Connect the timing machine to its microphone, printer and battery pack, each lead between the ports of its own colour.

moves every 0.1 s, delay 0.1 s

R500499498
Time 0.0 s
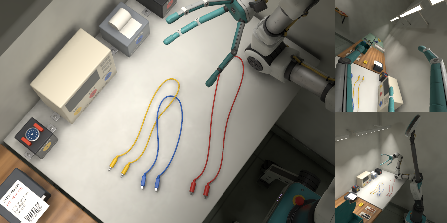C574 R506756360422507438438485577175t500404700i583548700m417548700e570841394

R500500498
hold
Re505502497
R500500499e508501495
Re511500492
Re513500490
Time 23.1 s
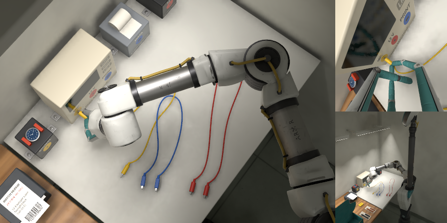C574 R441845345457584533567554449034t500554654i505507697m493506698e553764352

R492497506
R491497506
R491497506
hold
hold
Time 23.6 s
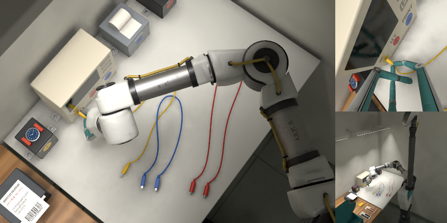C574 R439844346458585532568553449040t500554654i506511697m493511698e552764352

hold
R492498506
R491498507
R490498508
R489498508
R490498508
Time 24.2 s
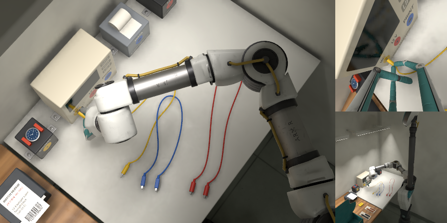C574 R439844346458585532568553449042t500554654i506513697m493513698e551764352

hold
hold
hold
hold
hold
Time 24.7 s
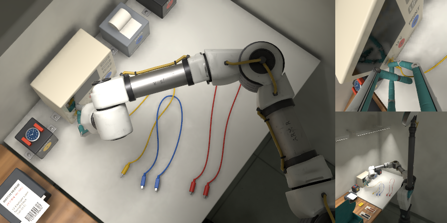C574 R435843348457584532567554449032t500554654i496496691m494505697e550765352

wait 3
R501499499500500500500
hold
hold
R501499499
hold
Ri519512509m489506500
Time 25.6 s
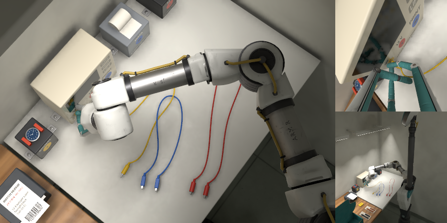C574 R435843348456584532567554449032t500554654i494495691m495505697e550765352

Rm485509499
Rm483508500
Ri515510505m496501501
Ri513510504m504497502
Ri503502501m507496502
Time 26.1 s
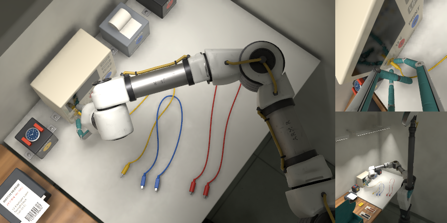C574 R436843348457584532567554449050t500554654i516509700m481512698e550765352

Ri496498499m505497501
Ri494496498
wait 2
Ri499499500m500499501
hold
R500498499
hold
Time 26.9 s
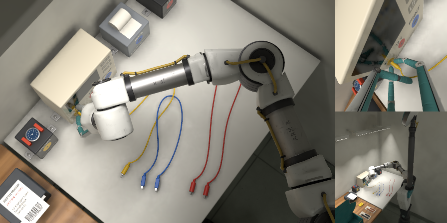C574 R436843348457584532567554449043t500554654i513508700m487508700e550765352

hold
R505498495
R510499491
R515499488
R516500488
R512503491499500498500
R506505495497500496500
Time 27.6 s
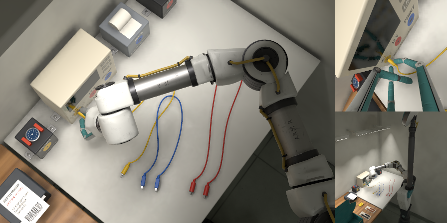C574 R439843346456584533567554449043t500554654i513508700m487508700e553764352

R502505498497500495500
hold
hold
hold
hold
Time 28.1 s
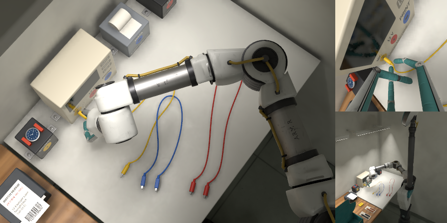C574 R441845345460587530569550448043t500554654i513508700m487508700e552765352

R500499499
Ri492495500m508496500
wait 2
Ri495498499m505497499
Ri492497498m507496498
Ri490496496m509495496
Ri488495495m511494495
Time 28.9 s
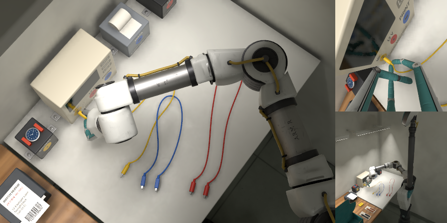C574 R441845345460587530569550448035t500554654i508504701m492504701e552765352

Ri486495494m513494494
Ri485495494m515494493
hold
hold
R498498500
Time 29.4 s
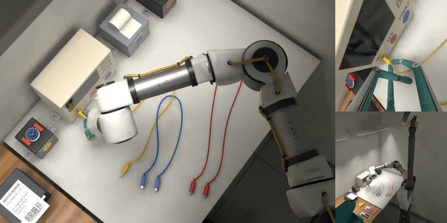C574 R441845345460587530569550448033t500554654i507503700m492502699e552765352

R496498501
hold
hold
R497499501
hold
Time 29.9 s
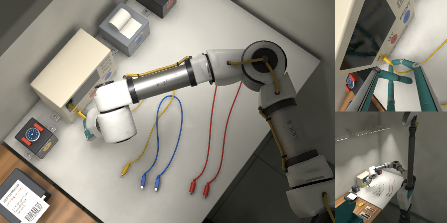C574 R441845345461587530570549448034t500554654i507504700m493503699e551765352

hold
Ri497498500m503499501
R498498501i485491491m517491490
Ri481488489m521488488
Ri482488489
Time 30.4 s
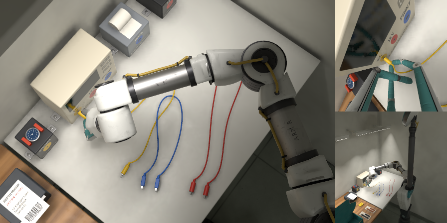C574 R440845345461587530570549448034t500554654i508504699m493504698e551765352

Ri481492491m519492491
hold
Rm519493492
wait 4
R497497502
R495496503
R494495504
R493495504
hold
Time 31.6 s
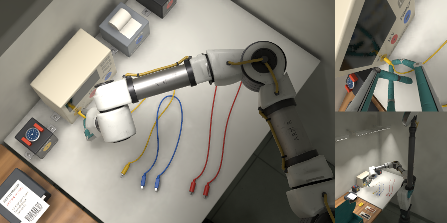C574 R440845345461587530570549448034t500554654i508504698m494504697e551765352

hold
hold
R494496504
R492495505
R491495506
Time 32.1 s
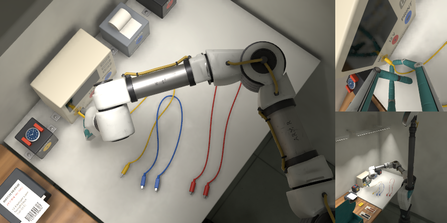C574 R440845345461587530570549448036t500554654i508507698m494507698e551765352

R490495506
R491495506
hold
hold
hold
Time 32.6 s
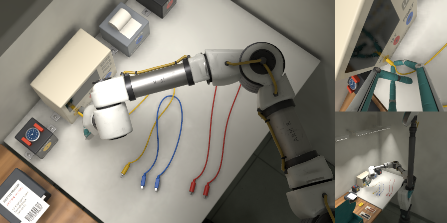C574 R439844346462588529570548448040t500554654i508511698m494511698e550765352

R491496506
R490496507
R488495508
R488495509
hold
hold
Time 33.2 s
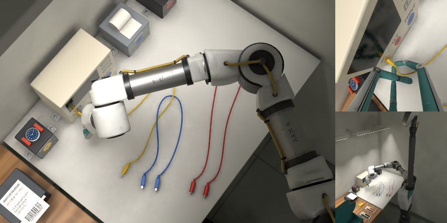C574 R438844346462588529570548447044t500554654i508514698m494514698e549765351

R490496507
hold
hold
R496497503
R499499500
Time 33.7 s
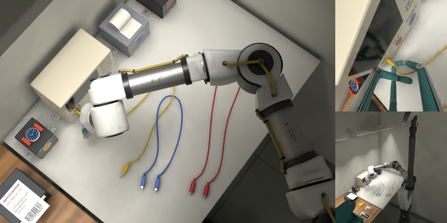C574 R437844347462588529570548448044t500554654i508514699m494514698e549765351

R502501498
R504502496
R505502496
R505501495
hold
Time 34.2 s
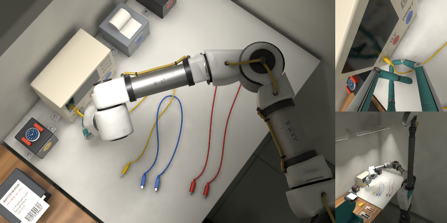C574 R439846346461587530570549448034t500554654i508504698m493504698e550766352

R502498497
hold
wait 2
R501497498
R502497497e503497501
hold
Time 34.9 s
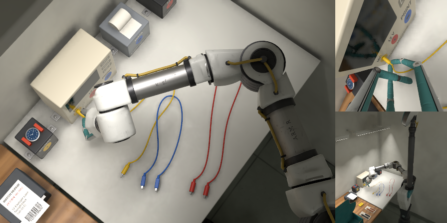C574 R440846345460587530569550448032t500554654i508501697m493501697e551766352

hold
Ri481495492
hold
hold
Ri512507500m487507500
Ri515509499m485509499
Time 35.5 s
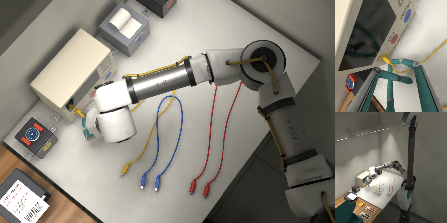C574 R440846345460587530569550448033t500554654i508500697m493499697e551765352

Ri514508498m486508498
Ri505504501m495504501
Ri496500503m504500503
Ri493499503m506499503
Ri493499502m506499502
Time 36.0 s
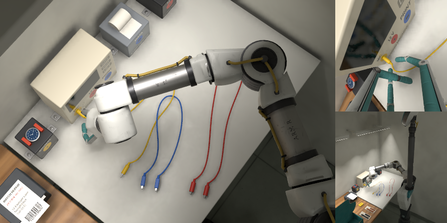C574 R440845345460587530569550448050t500554654i519508698m482508698e551765352

hold
hold
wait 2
R506488494
R512477490
R521470484500497500500
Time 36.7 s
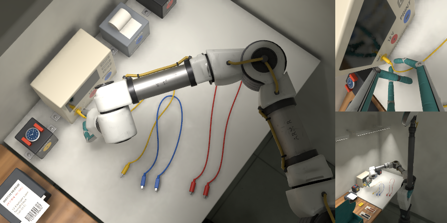C574 R440845345460587530569550448044t500554654i514508700m486507700e552765352

R526471480500492500500
R525480482500486500500
R519489486500480500500
R515495490500477500500
R512498492500475500500
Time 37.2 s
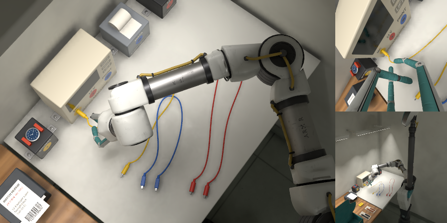C574 R449836339457587525575550457044t500554654i514508700m486507700e561762355

R512499493500475500500e530506505
R511499493500474500500e528506504
R511499493500474500500e526506503
R511499493500474501500
R511499493500474501500
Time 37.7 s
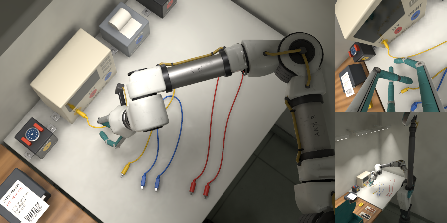C574 R453836335451587509585550484044t500554654i514508700m486507700e572764356

R511500493500474501500
R510499493500474500500
R510500493500474500500
R509499493500474500500
R510499493500474500500
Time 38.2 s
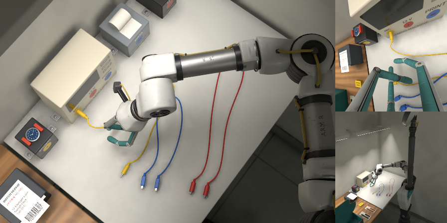C574 R457836332451587492585550514044t500554654i514508700m486507700e579767357

R510499492500474500500
R509499493500474500500
R509500492500474500500
R509500493500475501500
R511503491500474501500
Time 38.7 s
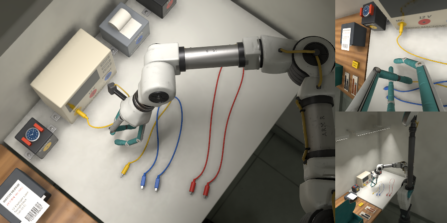C574 R461837328456587476576550543044t500554654i514508700m486507700e581771357

R513506490500475501500e497506500
R515513487500475500500
R517518486500477500500
R517521486500479500500
R518522486500482500500
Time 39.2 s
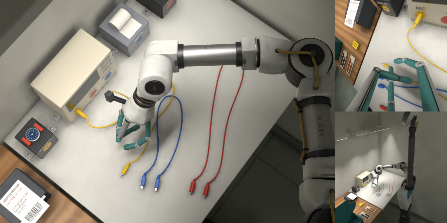C574 R466840324467586462557550565044t500554654i514508700m486507700e580774357

R515520488500485500500
R513517489500488500500
hold
R505505495
hold
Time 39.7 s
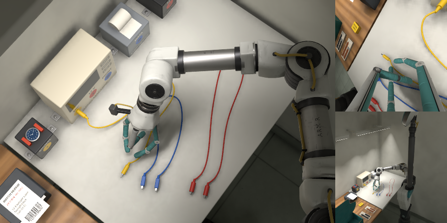C574 R473848319475586456543551575044t500554654i514508700m486507700e580777357

hold
hold
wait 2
R497502493501499500500
R494506488
R491510483
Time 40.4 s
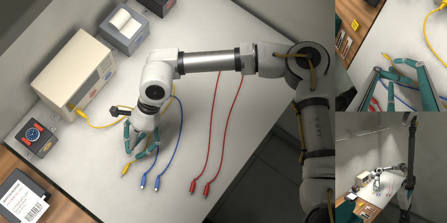C574 R473849319475586456542550576044t500554654i514508700m486507700e580777357

R491513482500499499500
R494514486
R496513490
R498509495
hold
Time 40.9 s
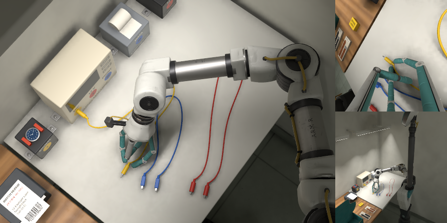C574 R470854313477587456541550576043t500554654i513507699m486507699e575780356

Rm500502501
Ri501503501m500504501
Ri502505502m500506502
Ri502506503m500507502
Ri488497499m513498498
Ri476489491m526490490
Ri479490491m521490491
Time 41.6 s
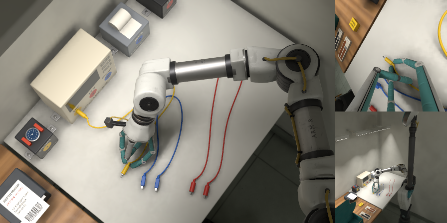C574 R470854313476587456541550576040t500554654i511506700m489507699e575780356

Ri483498493m515496494
hold
Ri484503495
hold
hold
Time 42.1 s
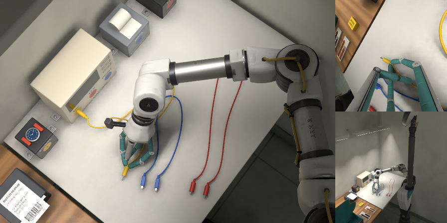C574 R470855313476587456541550576032t500554654i507500698m493502697e575780356

hold
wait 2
R500497499
R500495499
R500493499
R501491499
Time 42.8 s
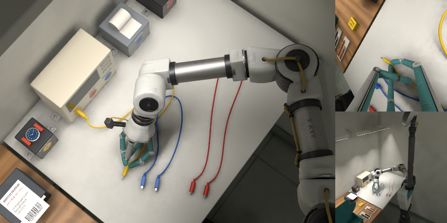C574 R470855313477587456541550576032t500554654i507501698m493503698e575780356

R500487499
R498480498500502500500
R495472498500505500500
R492466497500511500500e503485501
R489465496500516500500e504483501
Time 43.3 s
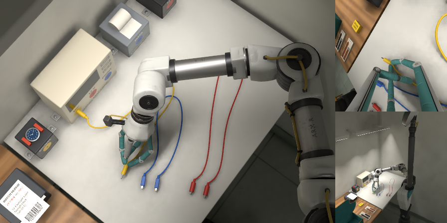C574 R469849313476587456543550575032t500554654i507501698m493503698e575778357

R486473496500520500500
R485484495500523500500
R484494495500524500500
R483497495500525501500
R483498495500525501500
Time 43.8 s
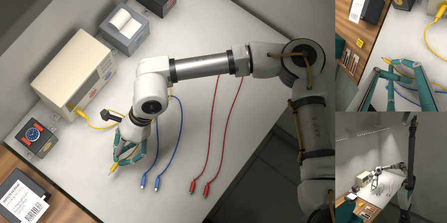C574 R464840313466587464560550562032t500554654i507501698m493503698e575773357

R483499495500526501500
R483499495500526500500
R483499494500526500500
R483499494500525500500e483488498
R483499494501525500500
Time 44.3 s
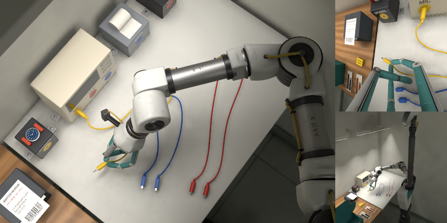C574 R456840312455586478578550538032t500554654i507501698m493503698e572770357

R482499494501526500500
R482500494501526500500
R482500494500526500500
R482499495500526501500
R482499494500526500500
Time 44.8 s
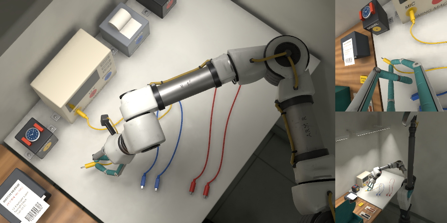C574 R449841312450587495586550510032t500554654i507501698m493503698e563765355

R482499494500526500500
R481499494500526500500e463491488
R481499495500525500500
R481499495501525500500
R482500495501525500500
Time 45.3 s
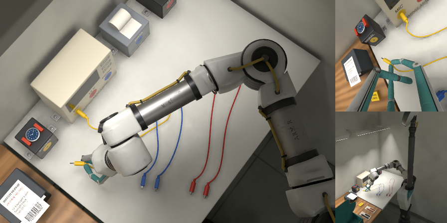C574 R442841311451587511584550480032t500554654i507501698m493503698e549762351

R481500494501526500500
R481499494500526501500
R481500495500524501500
R482501497500521501500
R481505502501518500500
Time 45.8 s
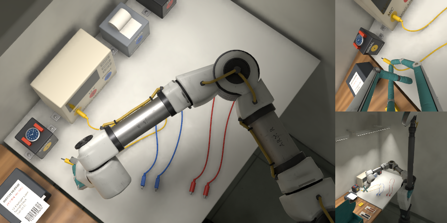C574 R434841311458587527573550453032t500554654i507501698m493503698e534761344

R480508506501516500500
R480510508500513500500
R483509509500509500500
R489506506
Re496501497
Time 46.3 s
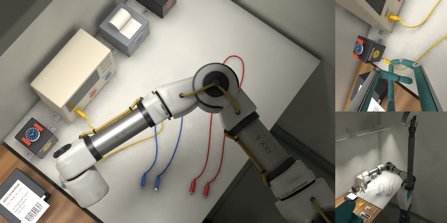C574 R427845313465587536561550439032t500554654i507501698m493503698e524763338

R498500500500501501500
hold
hold
hold
hold
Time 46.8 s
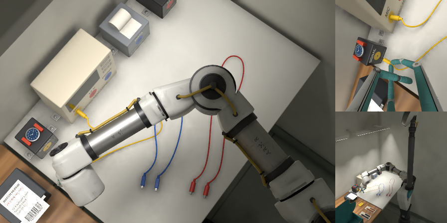C574 R426845315465586536560550437032t500554654i507501698m493503698e523763337

R498498500501500500500
R496497502502500501500
R494497504
R494497504502501502500
R494497504
R495498503
